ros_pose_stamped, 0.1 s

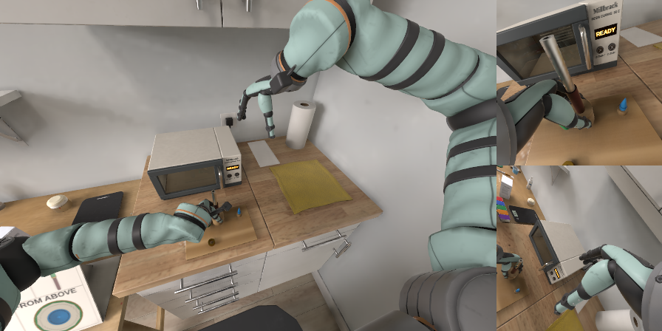R 436 -151 496, 5 2 -100, 91 42 5, 81, tips 13 -10 103, 18 89 104, 3 90 105. L 434 -35 183, 5 -47 -88, -95 -29 10, 30, tips 8 -20 107, 21 -61 108, 3 -65 109. Base. Camera 114 -27 673, 71 -24 -66, -30 -95 2
right_pose: {position: {x: 0.4363, y: -0.1507, z: 0.4960}, orientation: {x: 0.539, y: 0.842, z: 0.021, w: 0.013}}
right_gripper: {position: 0.0806}
right_thumb: {thumb_x: 0.0128, thumb_y: -0.0105, thumb_z: 0.1033}
right_index: {index_x: 0.0178, index_y: 0.0891, index_z: 0.1042}
right_middle: {middle_x: 0.0035, middle_y: 0.0897, middle_z: 0.1053}
left_pose: {position: {x: 0.4339, y: -0.0354, z: 0.1833}, orientation: {x: 0.786, y: -0.567, z: 0.164, w: 0.183}}
left_gripper: {position: 0.0300}
left_thumb: {thumb_x: 0.0077, thumb_y: -0.0204, thumb_z: 0.1065}
left_index: {index_x: 0.0208, index_y: -0.0609, index_z: 0.1079}
left_middle: {middle_x: 0.0029, middle_y: -0.0651, middle_z: 0.1089}
base: {forward: 0.0000, left: 0.0000, turn_left: 0.000}

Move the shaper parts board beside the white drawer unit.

right_pose: {position: {x: 0.4365, y: -0.1507, z: 0.4960}, orientation: {x: 0.539, y: 0.842, z: 0.021, w: 0.013}}
right_thumb: {thumb_x: 0.0126, thumb_y: -0.0103, thumb_z: 0.1033}
right_index: {index_x: 0.0178, index_y: 0.0890, index_z: 0.1043}
right_middle: {middle_x: 0.0034, middle_y: 0.0896, middle_z: 0.1053}
left_pose: {position: {x: 0.4339, y: -0.0302, z: 0.1924}, orientation: {x: 0.787, y: -0.567, z: 0.162, w: 0.184}}
left_gripper: {position: 0.0306}
left_thumb: {thumb_x: 0.0077, thumb_y: -0.0194, thumb_z: 0.1065}
left_index: {index_x: 0.0208, index_y: -0.0620, index_z: 0.1079}
left_middle: {middle_x: 0.0028, middle_y: -0.0662, middle_z: 0.1089}
